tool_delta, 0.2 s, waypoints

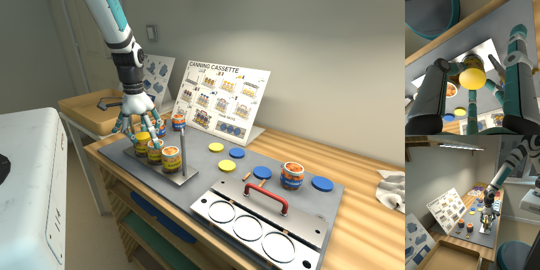R -207 335 610, 1 100 0, 53 -1 85, 52, tips 0 -33 147, 100 -32 140, 20 28 147, -20 28 147, -98 -32 141. Base. Camera 1252, 0 48 88, 100 1 0

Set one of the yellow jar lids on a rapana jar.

R500500501501500501501t500499500i501500500m500501500r500501500l500500500 B500500500
